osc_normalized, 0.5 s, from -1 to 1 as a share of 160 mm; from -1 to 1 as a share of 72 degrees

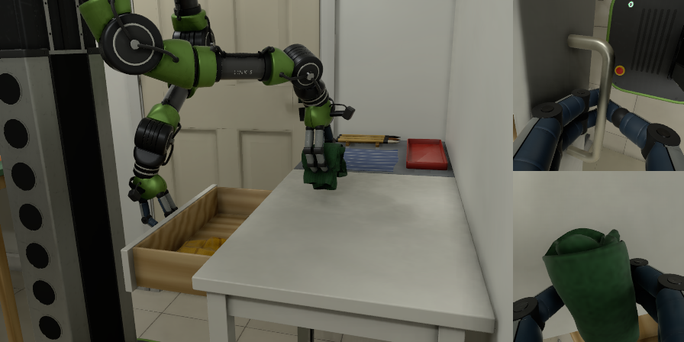R 475 160 886, 10 -2 -99, -21 -98 0, 25, tips 0 -20 145, 12 20 147, -12 24 146. L 99 71 722, 34 0 -94, -94 -1 -34, 0, tips 0 7 144, 12 1 145, -12 1 144. Base. Camera 659 -854 1154, -31 91 -27, 95 32 -4

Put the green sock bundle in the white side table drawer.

[-0.424, -0.010, 0.003, 0.002, 0.031, 0.014, 0.64, 0.000, 0.000, 0.000, 0.000, 0.000, 0.000, 0.000, 0.000, 0.000, 0.000, 0.000, 0.000, 0.000, 0.000, 0.000, 1.00, 0.000, 0.000, 0.000, 0.000, 0.000, 0.000, 0.000, 0.000, 0.000, 0.000, 0.000, 0.000]
